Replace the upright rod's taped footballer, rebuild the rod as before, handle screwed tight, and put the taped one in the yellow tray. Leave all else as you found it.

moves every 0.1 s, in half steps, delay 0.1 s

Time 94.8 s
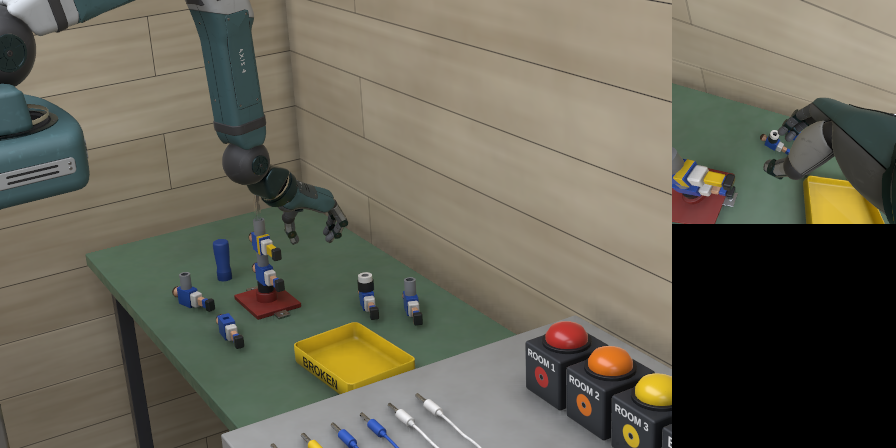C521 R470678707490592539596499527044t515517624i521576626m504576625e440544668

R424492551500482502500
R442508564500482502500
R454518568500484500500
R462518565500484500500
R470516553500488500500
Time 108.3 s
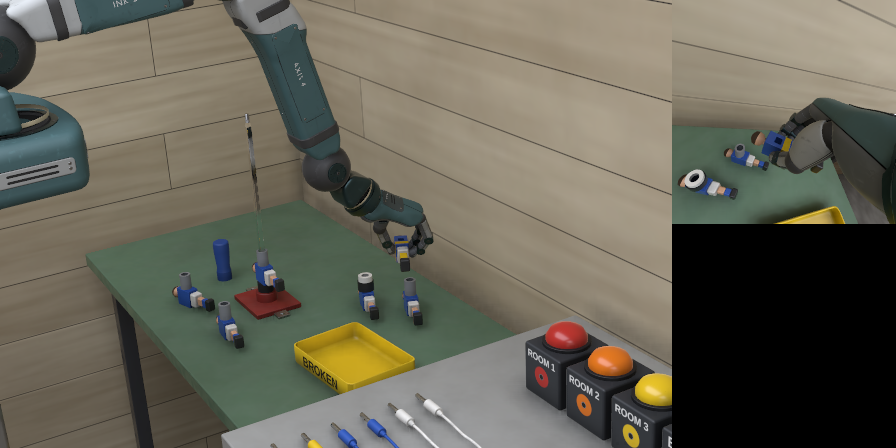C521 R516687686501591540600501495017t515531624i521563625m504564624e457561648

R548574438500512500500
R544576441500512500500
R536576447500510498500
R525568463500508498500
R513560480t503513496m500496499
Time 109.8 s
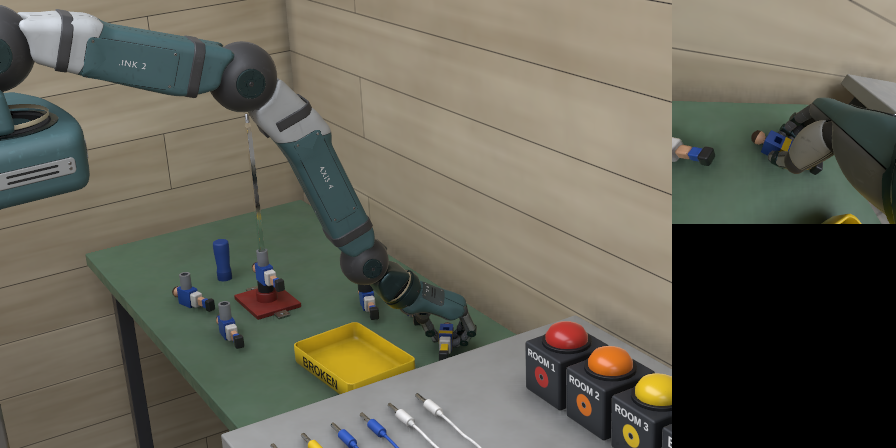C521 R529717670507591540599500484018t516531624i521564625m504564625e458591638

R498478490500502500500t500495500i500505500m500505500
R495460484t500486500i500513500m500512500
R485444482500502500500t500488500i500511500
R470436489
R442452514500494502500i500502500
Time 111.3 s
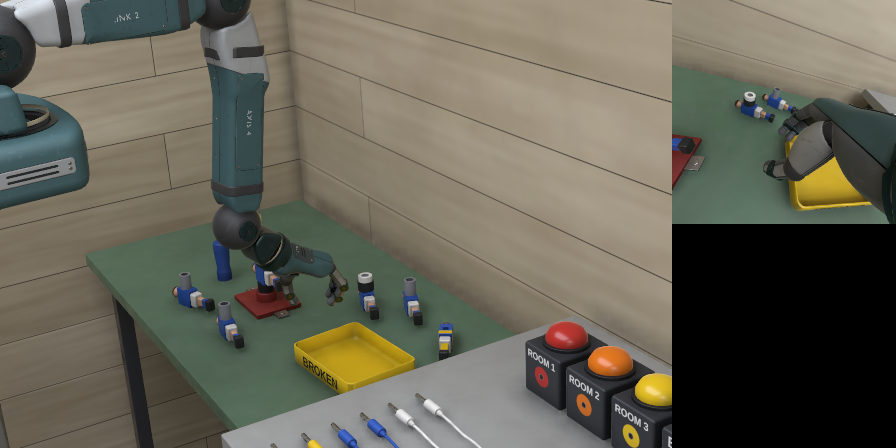C521 R467700686494592540599500515046t516516624i521577625m504577626e448566664

R388500504500480500500
R402508503500482502500
R420518505502486502500
R448530510502488500500
R474534515500492500500
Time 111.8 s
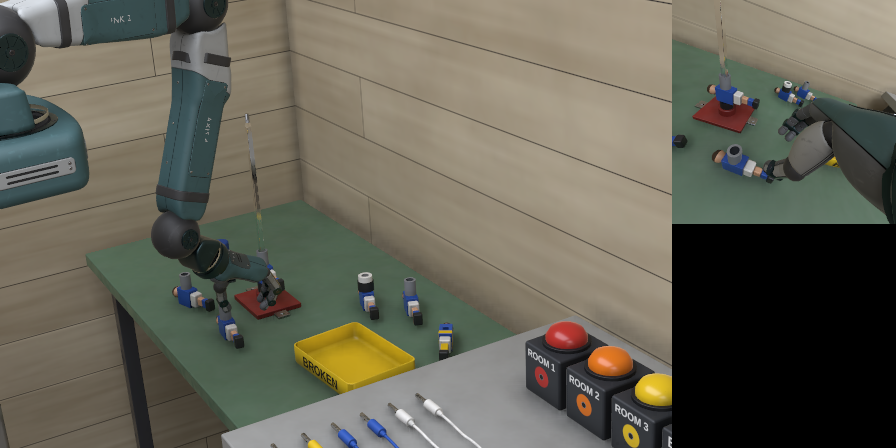C521 R441703687488592538595500531046t516516624i521577625m504577626e439573674

R490522512
hold
R500500500500500500500
R500500500
R498502504
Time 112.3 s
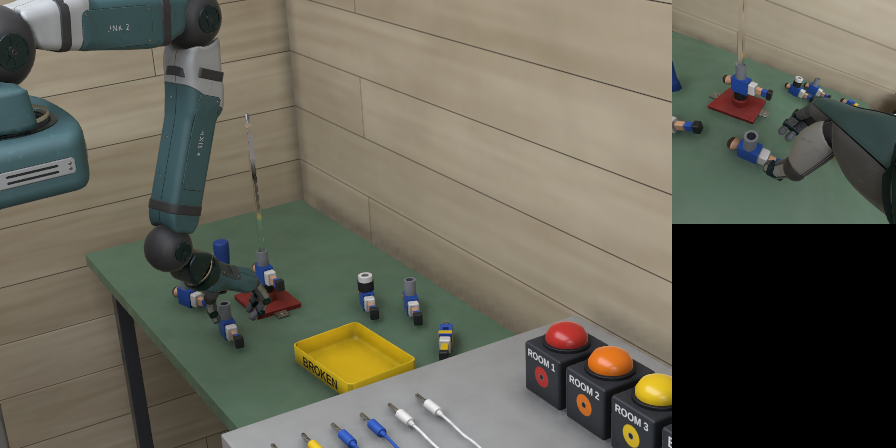C521 R439707688487592538594500533046t516516624i521577625m504577626e438576675

R493516516500496500500
R487532530500490500500
R483538537500490500500
R485536537500490500500
R489526524
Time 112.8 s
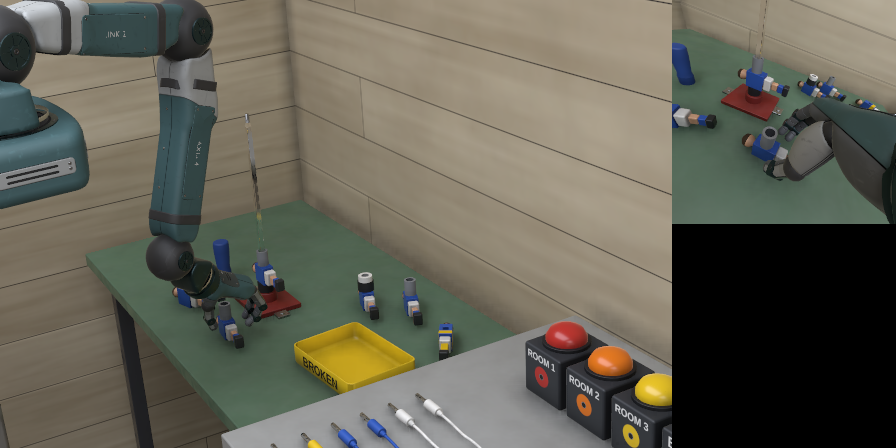C521 R436715696484592537592500540046t516516624i521577625m504577626e432582678

R494514512500496500500
R498504504
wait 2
R500500500
Rt499506501i500495501m500493500
Rt499512501i500489501m500487500
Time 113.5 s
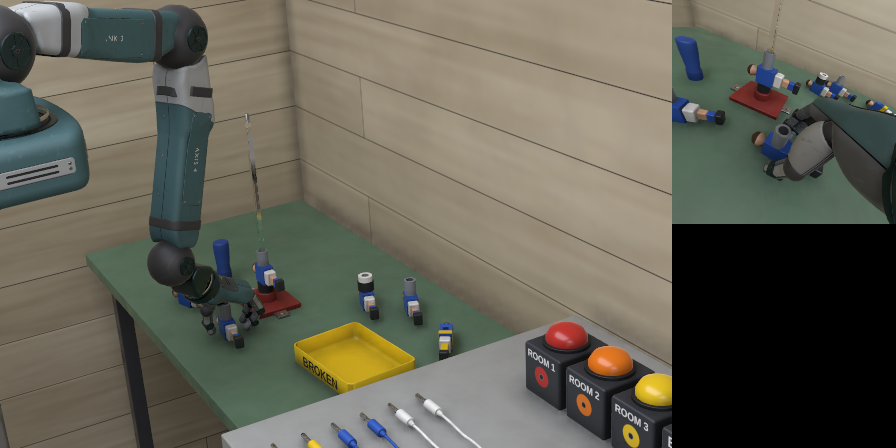C521 R435717698483592537591500542044t515517624i521576625m504576626e431584679

Ri500488500m500487499
Rt500512500i500486500m500488500
Ri500493500m500494500
Rt500502500i500494500m500498500
Rt501506498i500496498m500499499
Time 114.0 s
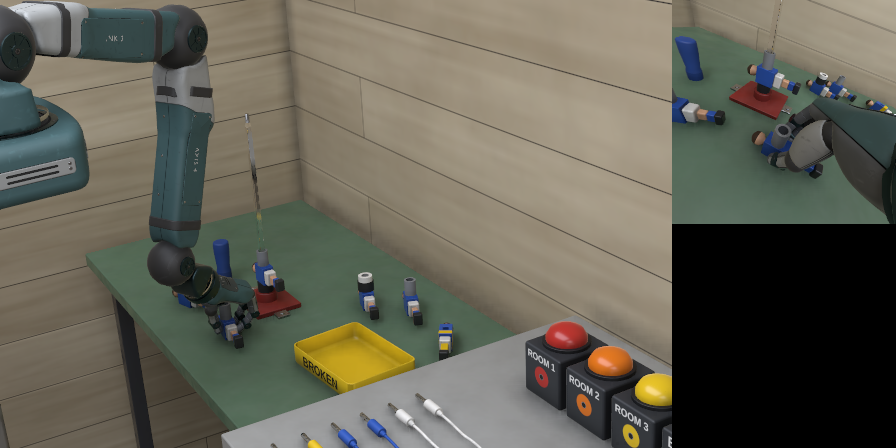C521 R435716698483592537591500542019t515528625i521563626m504562626e431584679

Rt501512496i499493497m500497498
R500498500t502517494i499491496m500495497
R500484500
R500464500t501516496i500489497m501493498
R502442502t501516496
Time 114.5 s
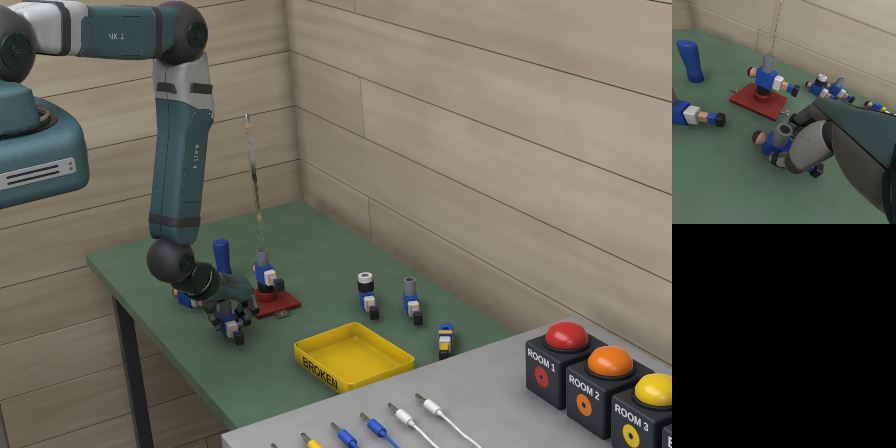C521 R435713698483592537591500542017t515530624i521562625m504562625e431580679

R502424504
R504412510
R509406516
R511402520
R513398522
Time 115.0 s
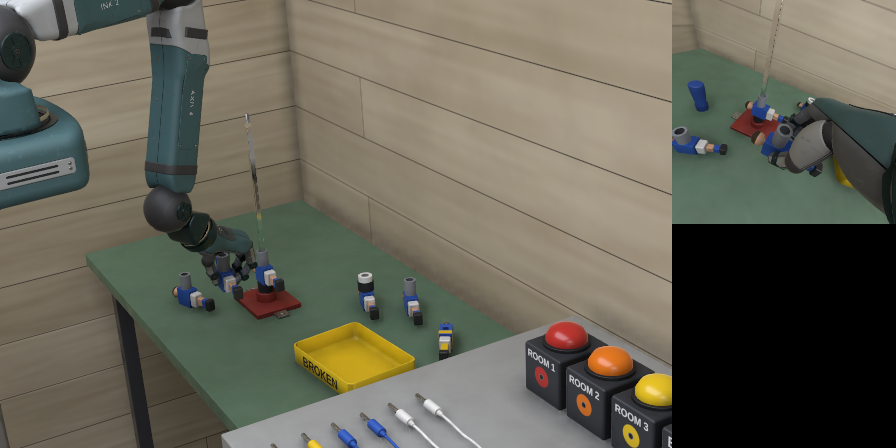C521 R437688701483591537591500542017t515529625i522561626m505561626e431555679

R513398524
R513398524500498500500
R513398524
R513400524
R511400524
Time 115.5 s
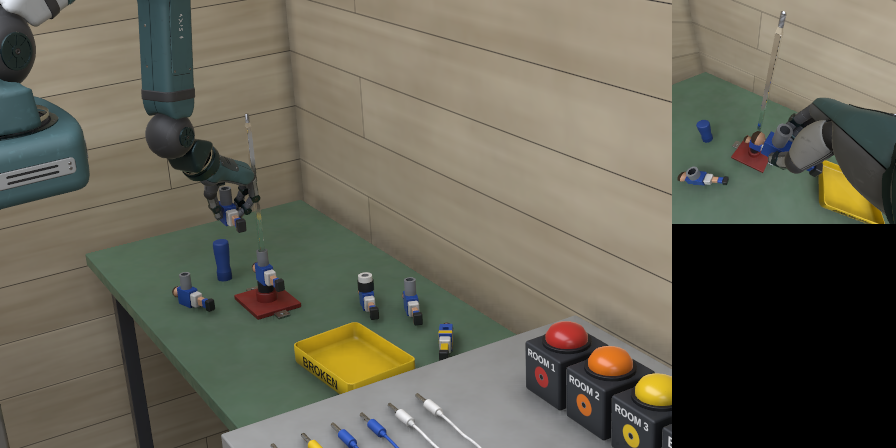C521 R441660707483592536591500543017t515529625i522561626m505561626e424525671

R513400524
R513398524
R513398524
R513400524
R515402528500498500500t503516495m500493497
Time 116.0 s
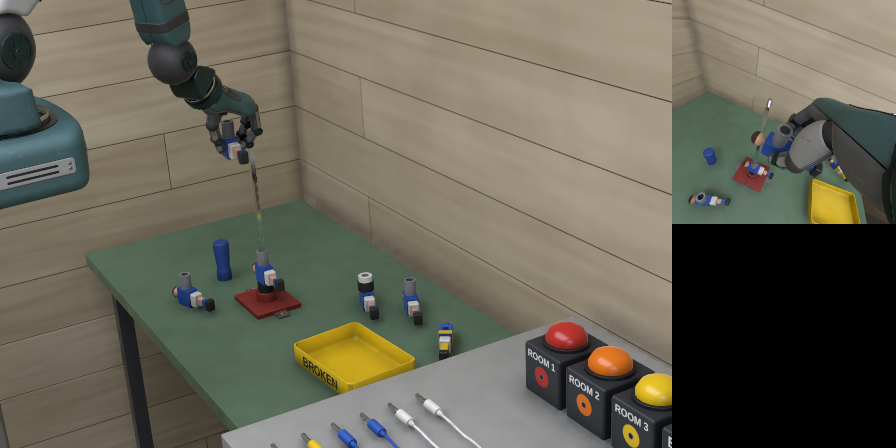C521 R445632713482591537590500543017t515529625i522561626m505561626e412503655

R521418539
R528438551500498500500
R528466553500498500500
R522492547500498500500
R513514530
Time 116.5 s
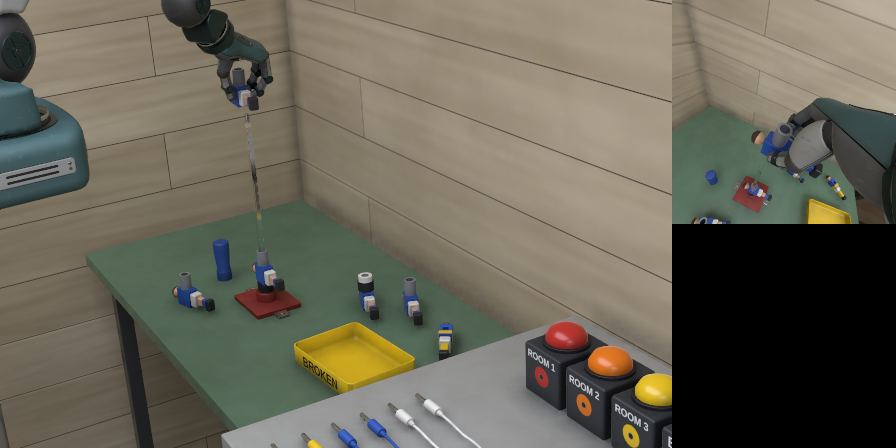C521 R451619725482592536590500545017t516529624i522561626m505561626e408498651

R506526512
R502518504
hold
hold
R500500498
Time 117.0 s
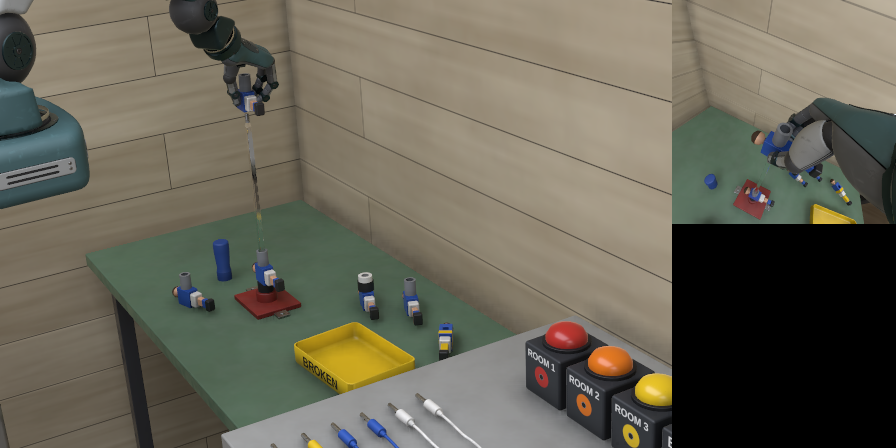C521 R452622727482591536589500545017t516529624i522561626m505561626e410501654

hold
R502508498
R500518496
R500526498
R500530500
R502530500
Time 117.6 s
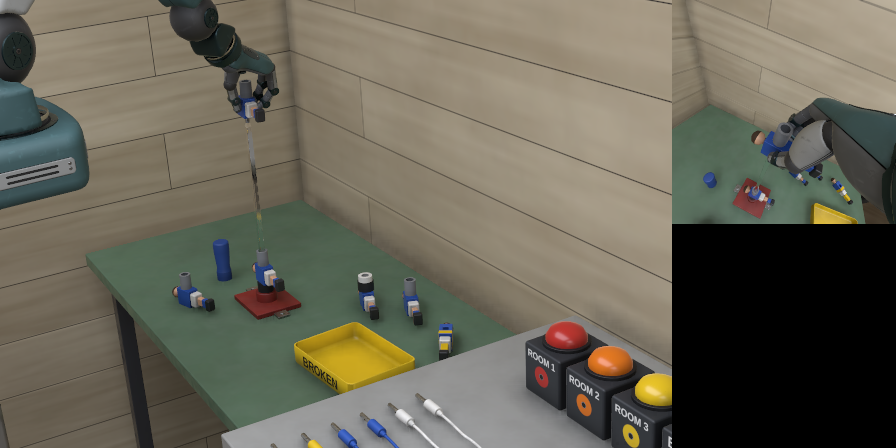C521 R452627727482592536590500545017t516529624i522561626m505561626e412504657

R500530500
R500532498
R500532498
R500532498
R500532498
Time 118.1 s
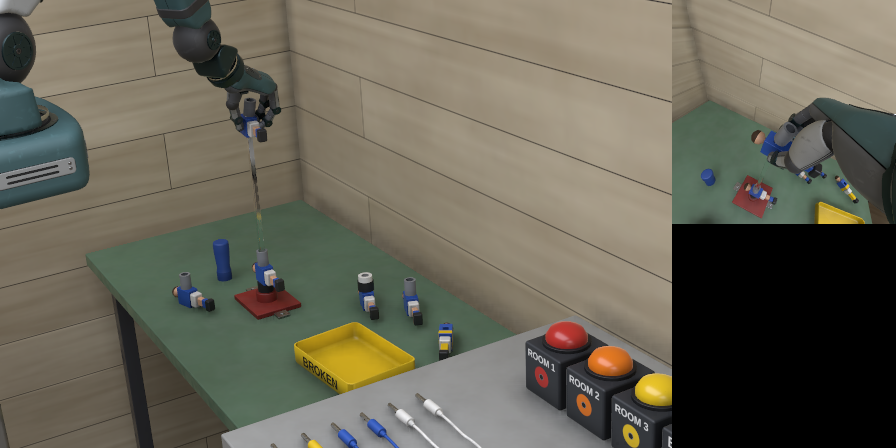C521 R452635727482592536590500545017t516530624i522562626m505561626e416510662

R500532498t500516495
R500534498
R500542498
R502552498
R502570498
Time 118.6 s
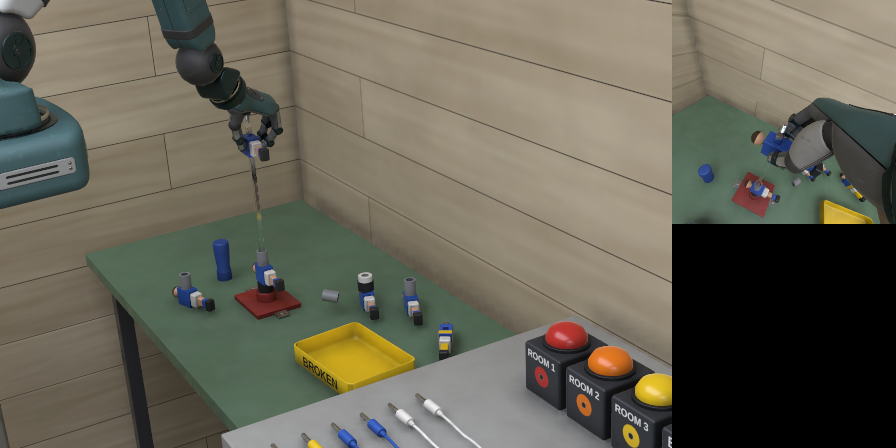C521 R452646727482592536589500545017t516530624i522562626m505561625e420518667

R500586498
R500592498
R502594498
R500594498
R500592498
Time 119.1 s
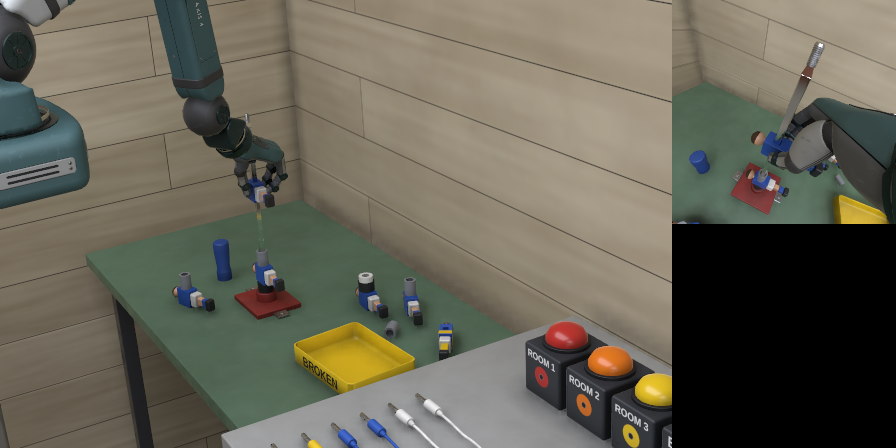C521 R452670727482592536589500545017t515529624i522561626m505561625e427539677

R502584498
R502572498
R500552498
R500532498
R502514498
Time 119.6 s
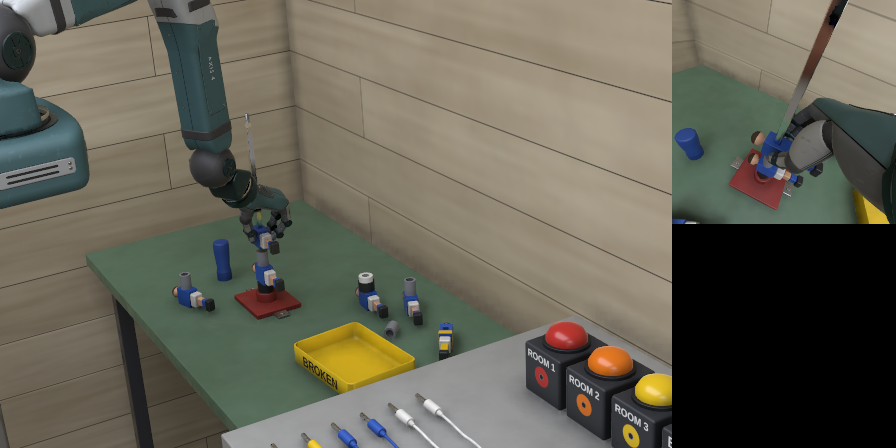C521 R452688727482592536589500545017t515529624i522561626m505561625e429554680

hold
R500500498
hold
Rt501512497i499492498m500495498
Rt500504499i500497499m500498499
R500502498t500499500i500501500m500501500
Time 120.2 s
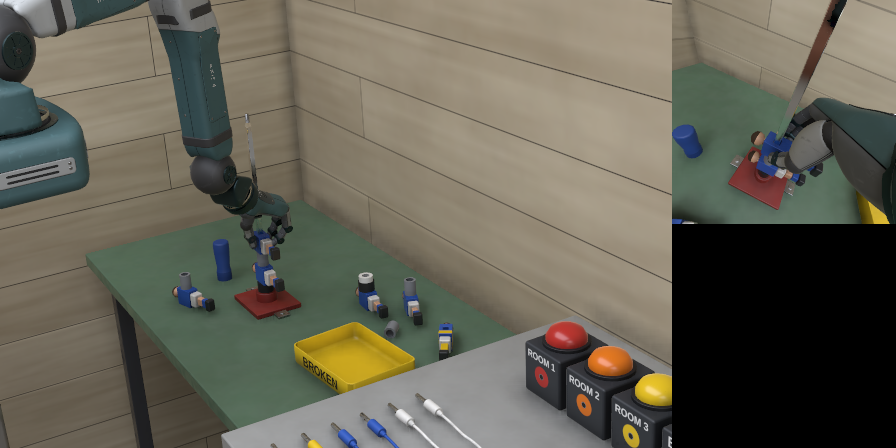C521 R452690727482591536589500545017t515529624i522562626m505561626e429556681

R502502498t500497500i500503500m500503500
R504498494t500495500i500505500m500505500
R511492482500504500500t499486499i500516499m500516499
R519488465500508500500t500490500i499513500m500513500
R528480443500512500500t500494500i499508500m500508500
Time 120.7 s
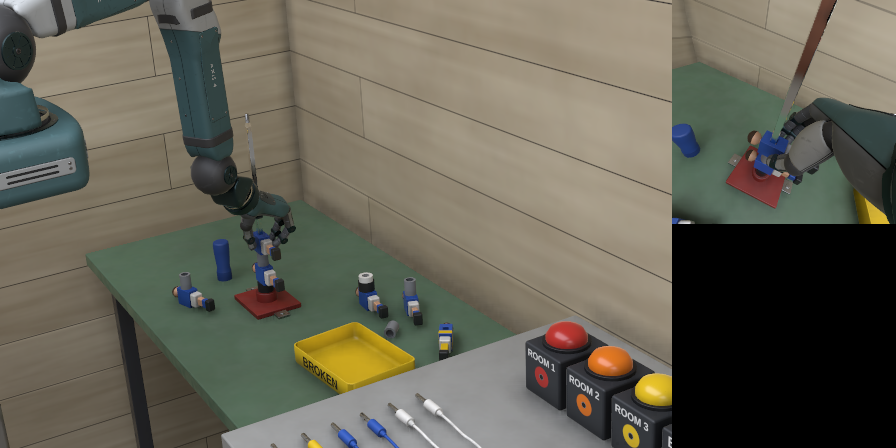C521 R454689724483592536590500543038t515520624i522572626m505572625e431554679

R538474427502518500500i499501500
R547480418506524502500t500501500
R555488420510530502500
R572506430514534502500
R588524441518538501500
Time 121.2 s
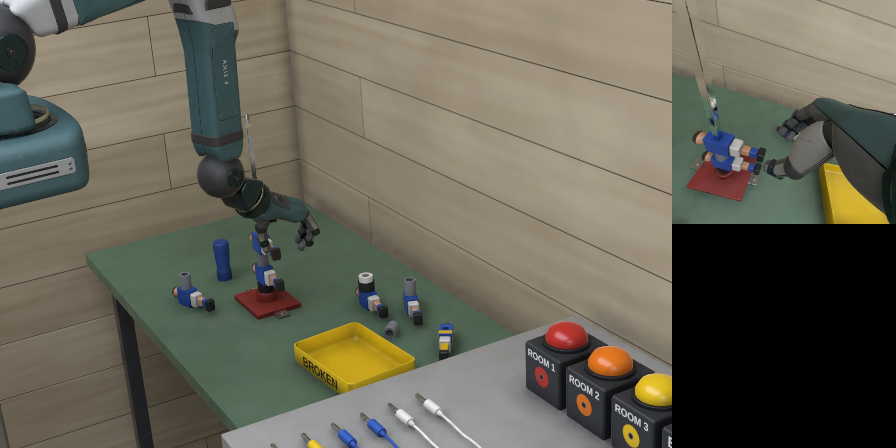C521 R466684705491589545598499522044t515517624i521576626m504576625e442552668

R600534453518536501500
R607540458516534501500
R609542456516532499500
R604542451514530498500
R590548451512526500500
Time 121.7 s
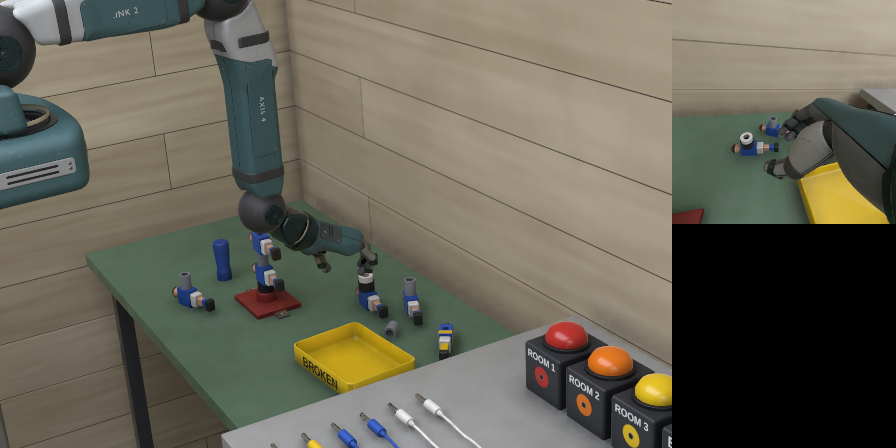C521 R494694693507580559599500489044t515517624i521576626m504576625e454568655

R573556460510520500500
R545556472506512498500
R518548485
R506526494
R502508496
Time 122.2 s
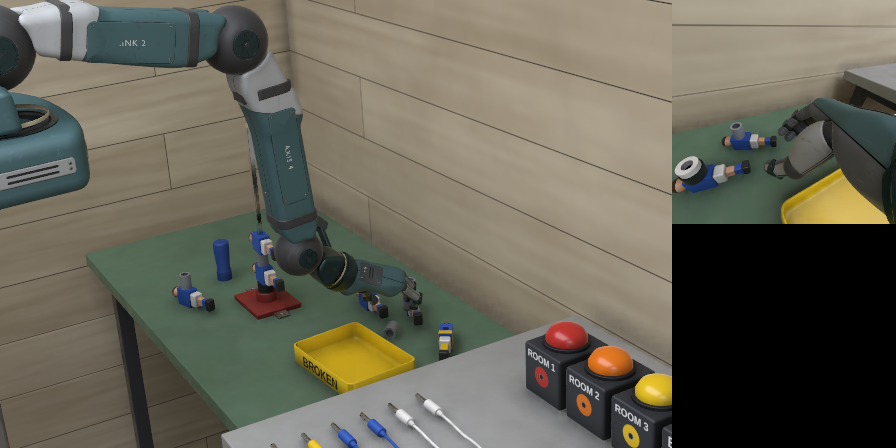C521 R507707686515577562597500477044t515517624i521576626m504576625e455583650

R500502498500500500500
R500500498
R500500500t500504500i500496500m500496500
R500512500i500496499m500498499
R500526500i500497500m500497500
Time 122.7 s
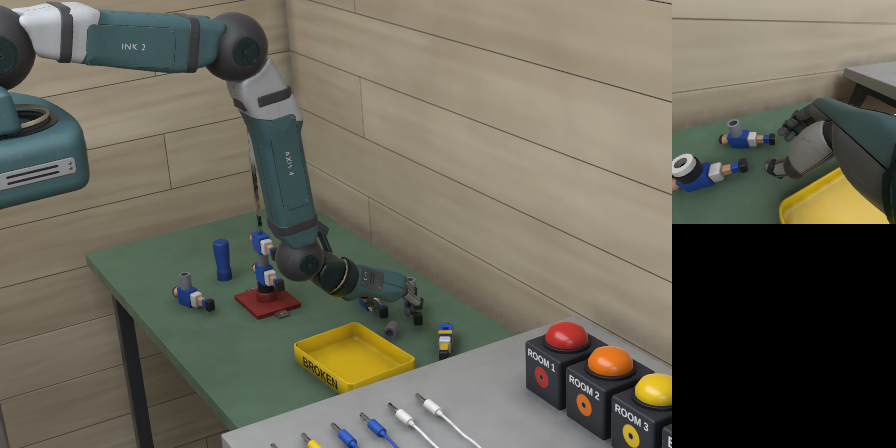C521 R507709686515577562597500476039t515520624i521573625m505574625e455584650

R500532500t500505499i500496499
R500534498t500499500i500501500m500501500
R500530498t500499500i500501500m500499500
R500524498t500499500i500501500
hold
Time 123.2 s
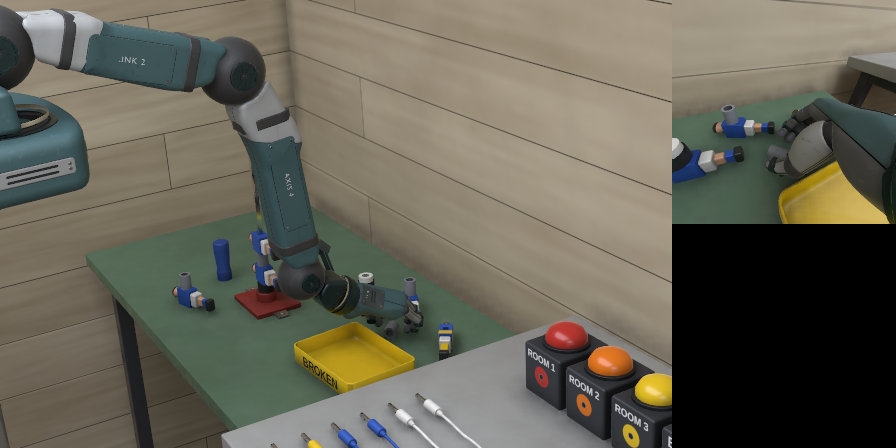C521 R507716686515577562597500476037t515521624i521573625m505573625e454592649

R500504498
hold
R500500500
Rt500505500i500496500m499494500
Rt500511500i500490500m499488500
Rt500511500i500489500m500488500
Rt500509500i500490500m500495500
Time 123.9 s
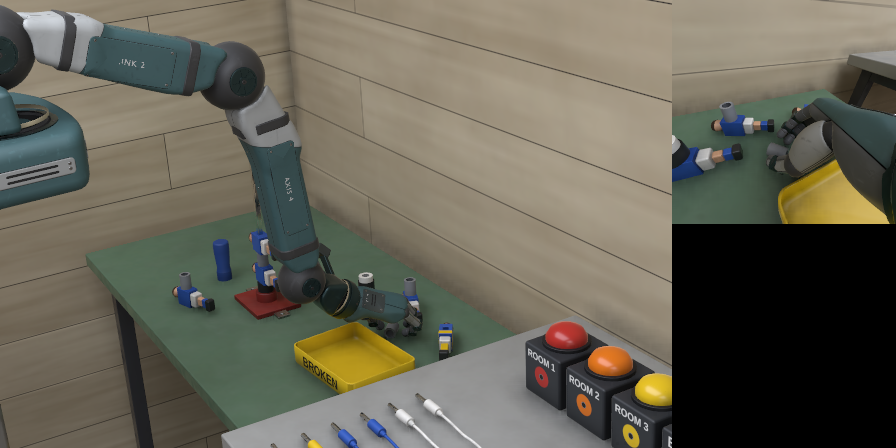C521 R507717686515577562597500476022t515528624i521566625m504565625e453593649

Rt500502500i500496500m500496500
Rt500499500i500501500m500498500
Rt500504498i500499499m500496499
Rt501510497i500495498m500496498
Rt501512496i500494498m500495498
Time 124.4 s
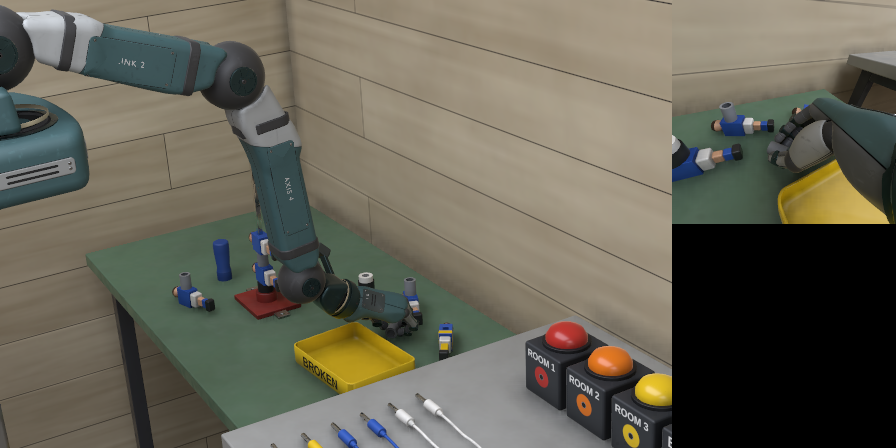C521 R507717686515577562597500476014t516532624i521560625m504561626e453593648

Rt500511497i500494499m500494498
hold
Rm501493497
Rt499510497m501493497
R500500500
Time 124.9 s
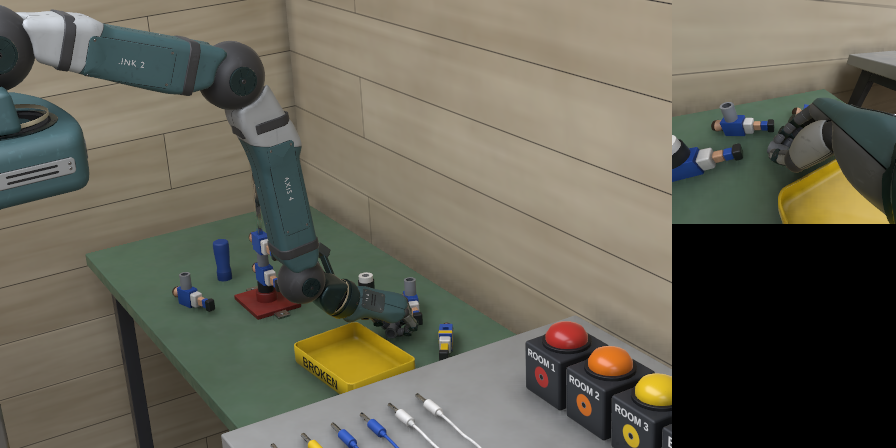C521 R507717686515577562597500476010t516534624i521557625m504561626e453593649

R500486500
R500470500
R502458500i499497499m500493498
R500452500t499506498
R496450504494494496500i500498499
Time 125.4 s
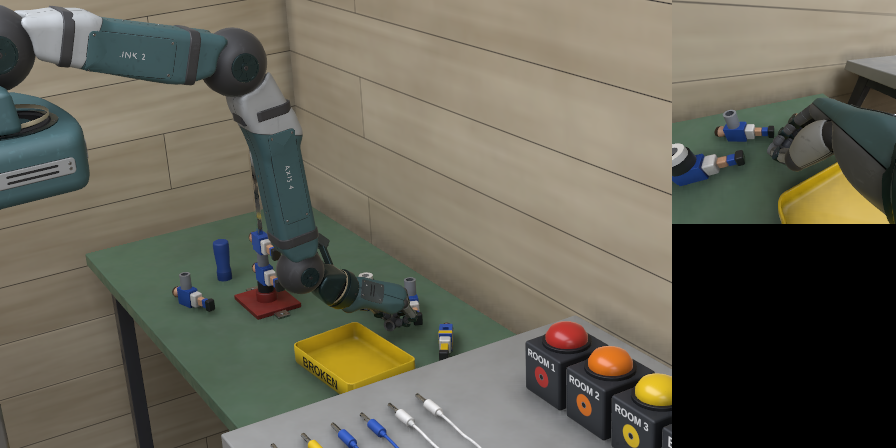C521 R507710686515577562597500476004t517537623i521553623m504560626e455584649

R492454508486484492500t498505499i500499500
R486468514473472485500t498504499i500501500
R481484519463462479500
R477492521459458475500t498502500i500502501m500495498
R475494523459456473500
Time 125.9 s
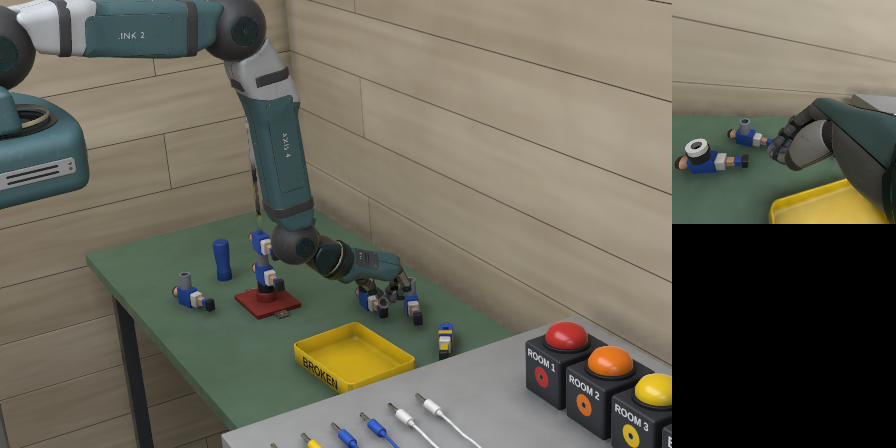C521 R504702688513588546599484502005t516536623i520554623m504559626e455575653

R473494521459454471500t498503499
R471496521457454471500t498505499i500499500m500495498
R473496521459454471500t498504499i501500500
R473496519459456471500t498503499
R471496519459454469500t498502499i500501500
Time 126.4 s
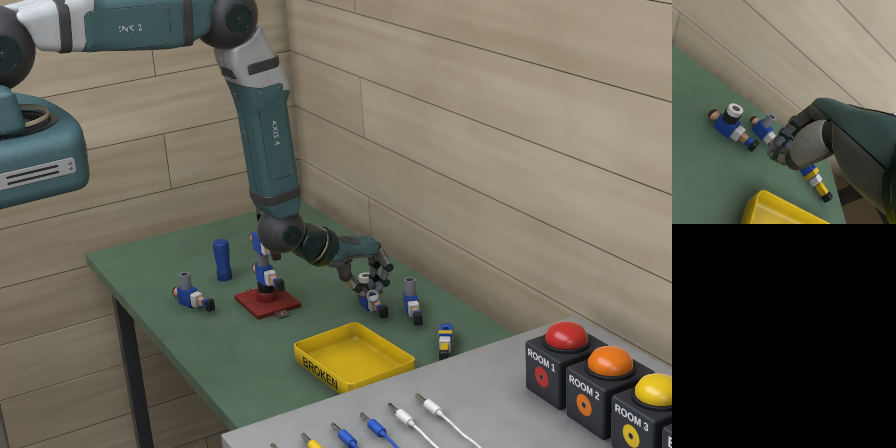C521 R498701692523595520583470547006t516535624i521554624m504558626e452572658

R471498519459454469500
R471500517459456469500t499503499m501496499
R470498515461456467500t499504499m501497499
R468498513461456467500
R468500513461456467500
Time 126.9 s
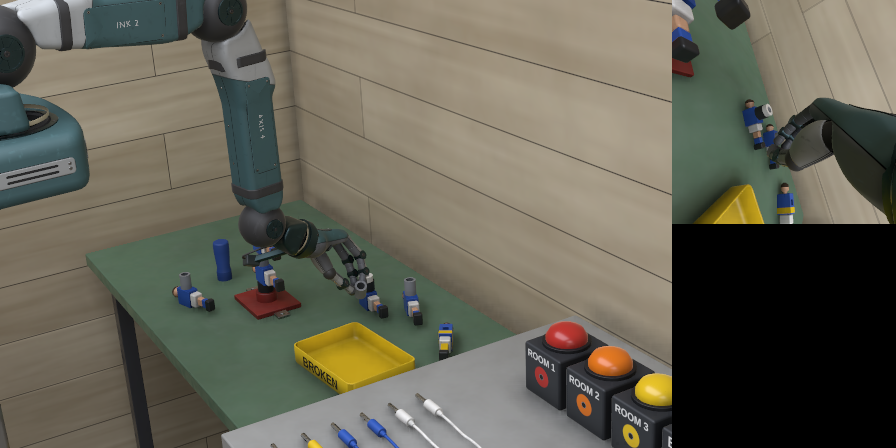C521 R490700695551586497541479589008t515534624i521555624m504558626e447571665

R470502513463456465500
R472502511465458467500
R478500507473468473500
R484500505481478481500
R492500502490488490500
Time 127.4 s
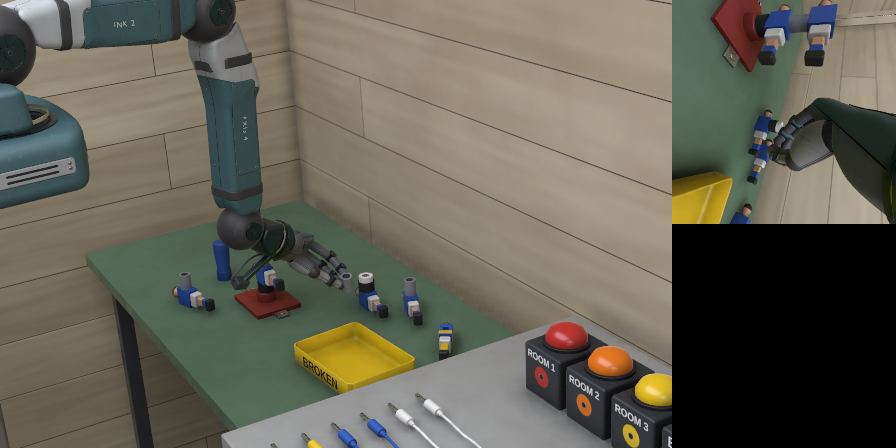C521 R484699698575566495504502600008t515534624i521555624m504558626e443573669

hold
hold
R500500500
R500502500
R496512498
R494524498500500502500
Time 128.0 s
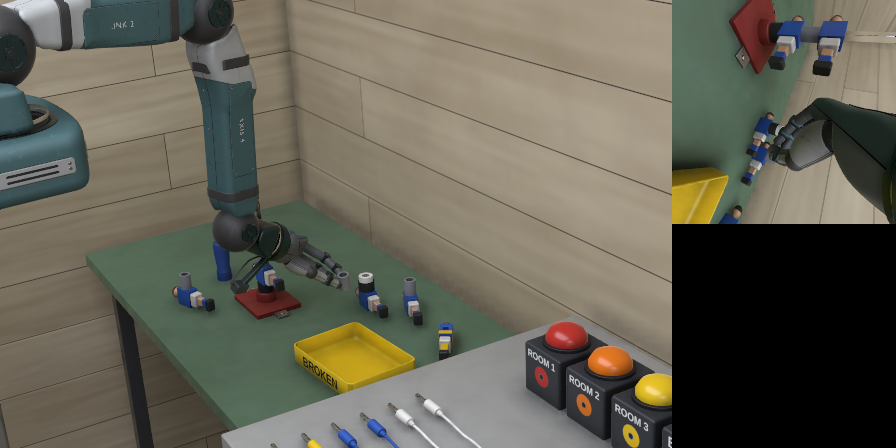C521 R483700698577564496501505600008t515534624i521555624m504558626e443574669

R492538498500502504500
R488546496502502504500
R486548494502502504500
R488546494500500504500
R490536498
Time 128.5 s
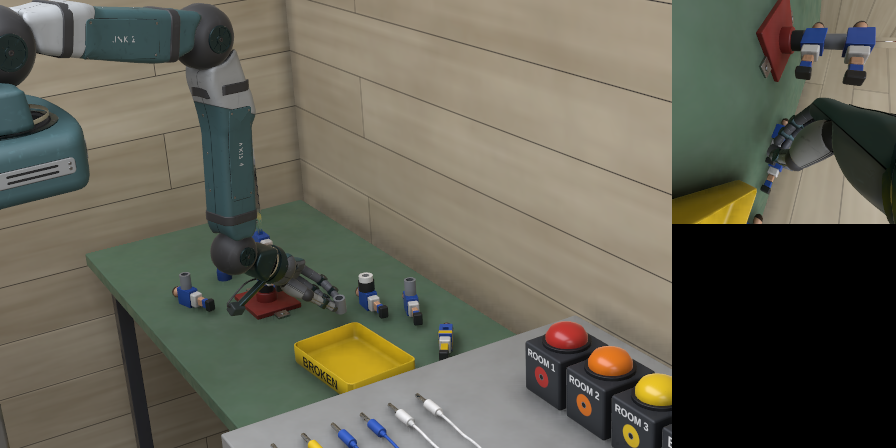C521 R480712697574567496502505600008t515534624i521555624m504558626e442584669

R494526500
R498520500
R500516498
R500508500
hold
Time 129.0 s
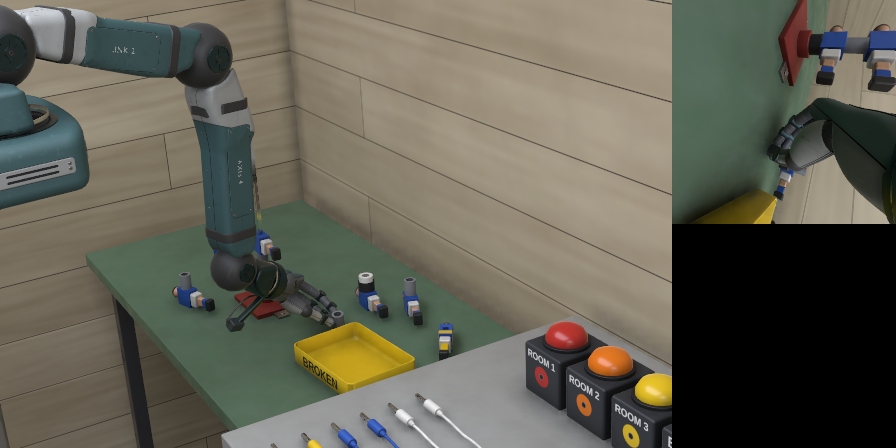C521 R480717697574567496502505600008t515534624i521555624m504558626e441590668

R498500500
hold
Rt500503500m500497499
Rt500501500m500499500
Rt500499500i500501500m500501500
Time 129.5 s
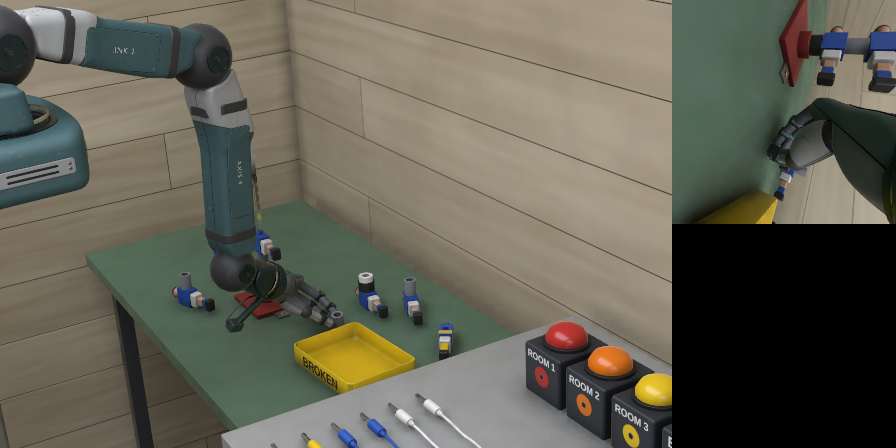C521 R479717697574567496502505600008t515534625i521555624m504558626e441590669

Rt500497500i500504500m500503500
Rt500495499i500506500m500505499
Rt500486500i500515501m500515499
Rt500489500i500514501
Rm500509500
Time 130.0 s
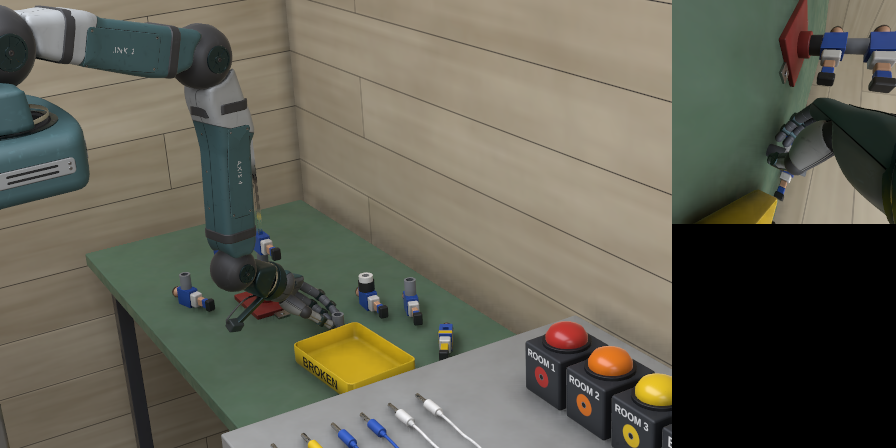C521 R480717697574567496502505600027t515525624i521566625m504568625e441590668

hold
Ri500502500
hold
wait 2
R506498500502508510500
R512498502507516520500
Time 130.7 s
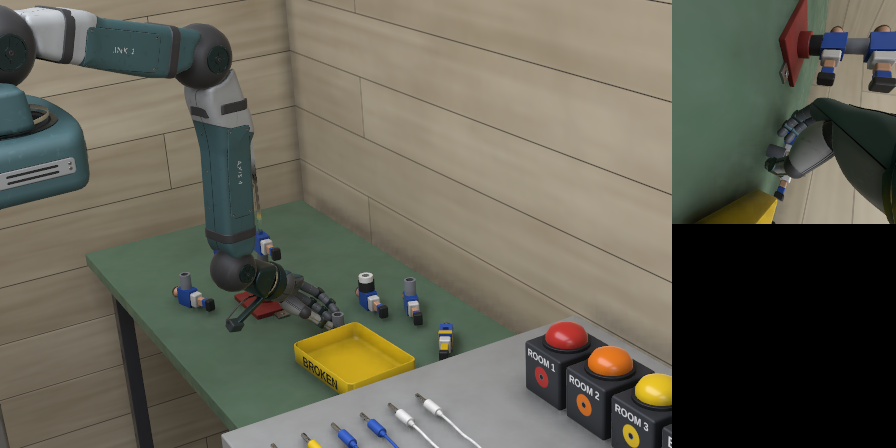C521 R480717697572569495504504600038t515520624i521573625m504574625e441589668

R514496502507520524500
R514496502507520526500
R514496502507520524500
R512496502507518520500
R506498500504512512500
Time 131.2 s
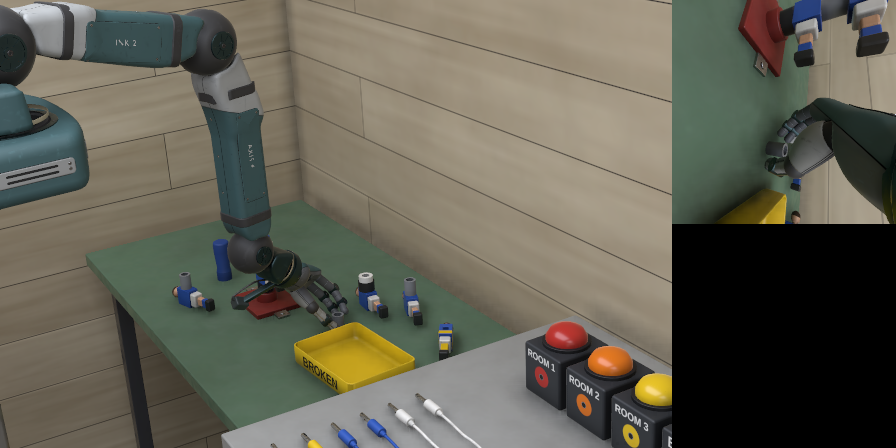C521 R483717697554584488522500598038t515520624i521573625m504574625e443583667

hold
hold
R500500500t500506500i500495500m500494500
Rt500513500i500489500m500488500
Ri500489500m500488500
Ri500492500m500495500
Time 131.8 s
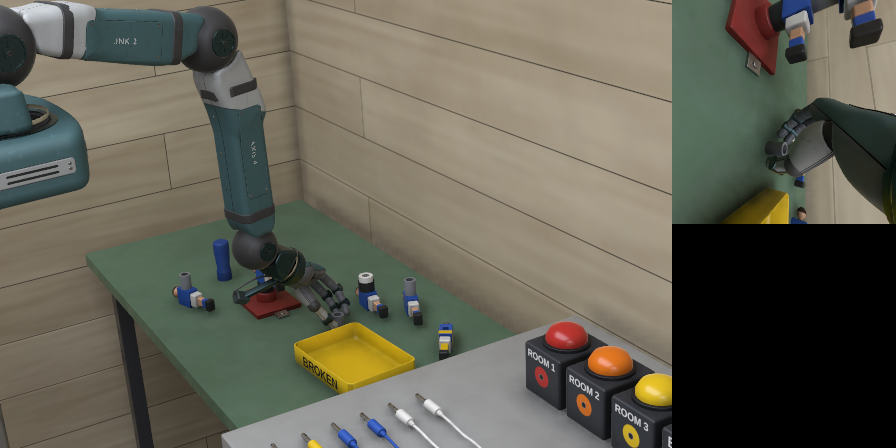C521 R483717697552585488523500597023t515528625i521566625m504566626e444583667

Rt500503499i500498499m500498499
Rt501508497i500496498m500498498
Rt501512496i500493497m500496498
Ri500493498
hold
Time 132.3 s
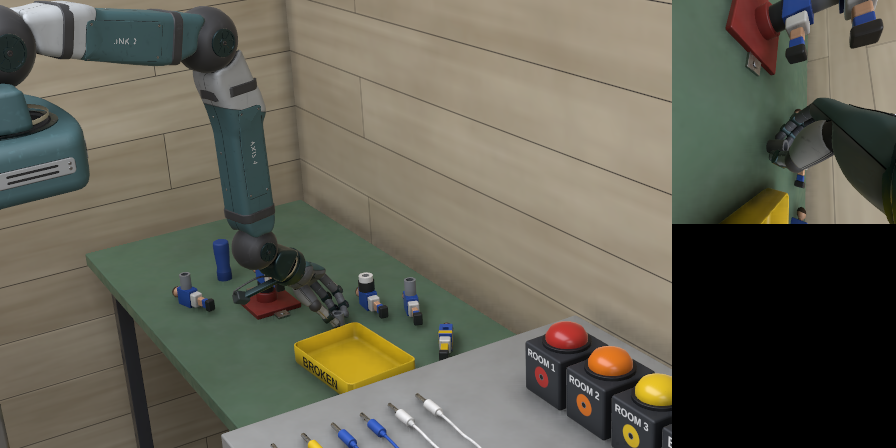C521 R483717697552585488523500597014t515533624i521563625m504562625e444583667

hold
R500484500i499493498m500496499
R500466500
R498444502
R498428504
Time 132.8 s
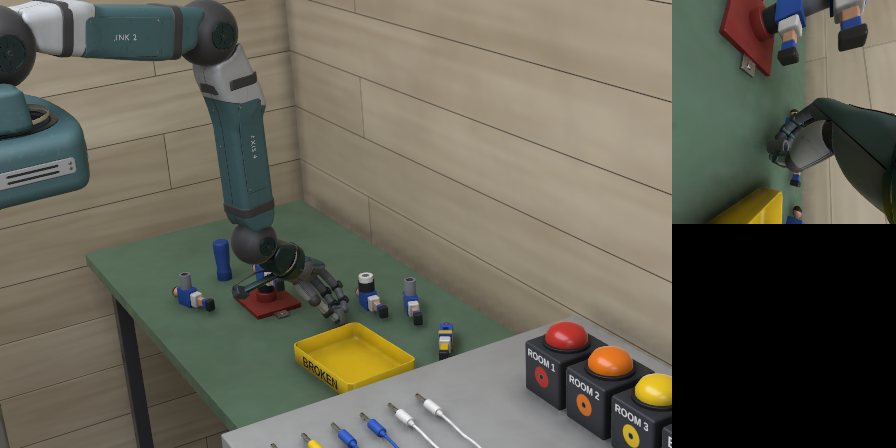C521 R483712697552585488523500597014t515533624i521562625m504561625e444576668

R494416508500498502500
R490408512498496502500
R486404514498496500500
R485404519500494500500
R485404521500494500500
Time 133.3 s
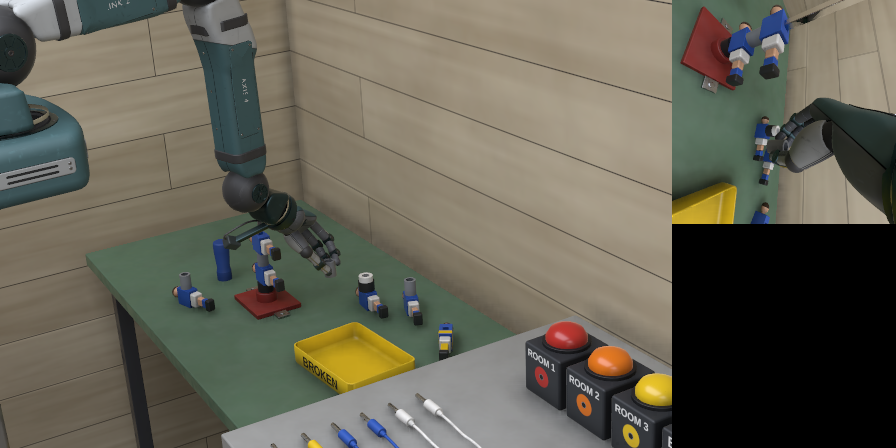C521 R480687701552585489520500598014t515533624i521562625m504561625e441551669

R485404519500494500500
R483402519500494500500
R483402519500494500500
R483402521500494500500
R483404521500494502500
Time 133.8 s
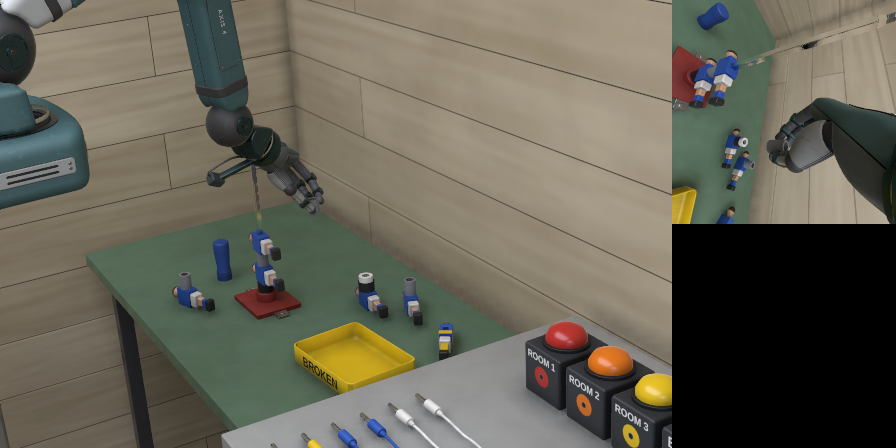C521 R475660706553585492515500599014t515533624i521562625m504561625e431526665

R483404519500496502500
R483402519500494500500
R481402519500494500500
R477406521500494500500
R465416531500490500500
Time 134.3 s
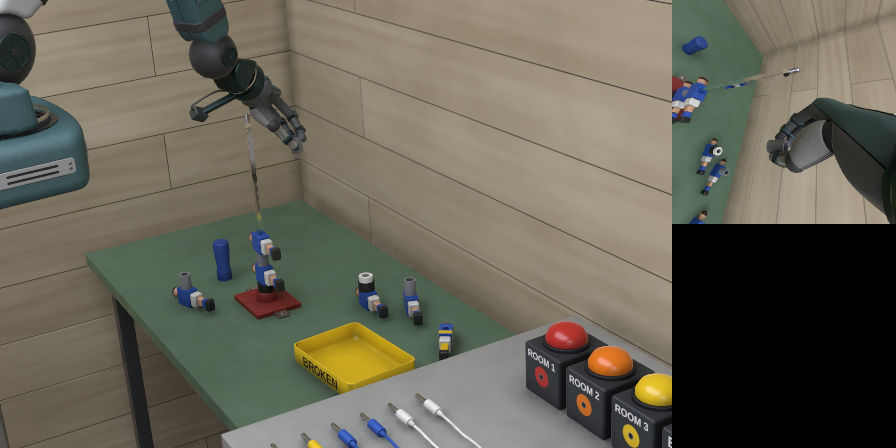C521 R470633712553585495509500600014t515533624i521562625m504561625e417505655

R453426544500486500500
R440448552500484500500
R432468554500482500500
R439490544500484500500
R453506534500488500500
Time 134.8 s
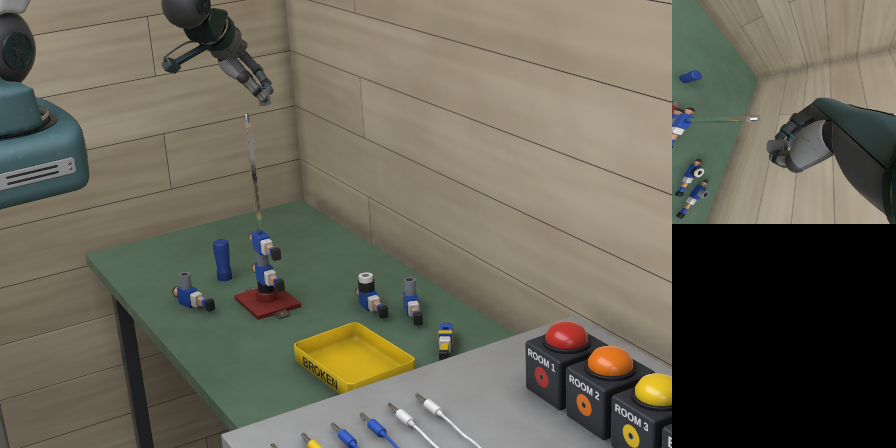C521 R457619723553585502496500600014t515533624i521562625m504561625e407499652

R473520519
R486528508500498502500
R494520504
R498506502500498500500
hold
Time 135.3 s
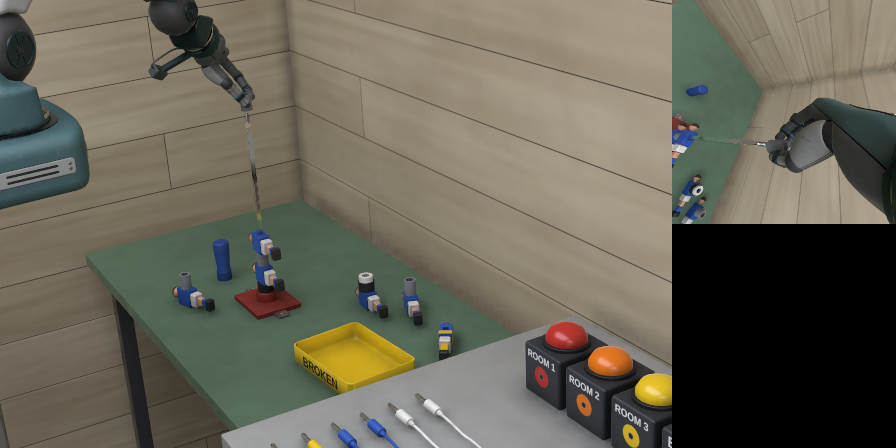C521 R450623728553585505491500600014t515533624i521562625m504561625e406501657

hold
R500504500500504504500
R500508502502506508500
R500516500502506506500
R500524500500504504500
